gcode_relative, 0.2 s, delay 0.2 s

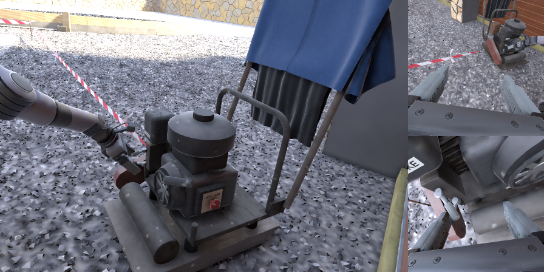R 570 -355 269, 61 -19 -77, -49 -85 -18, 94. L 414 448 629, 59 -70 -39, -77 -63 -3, 94. Camera -36 -1042 797, 76 50 -41, 59 -80 11

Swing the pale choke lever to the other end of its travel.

T1 G91 G1 X-0.1 Y-0.3 Z0.1
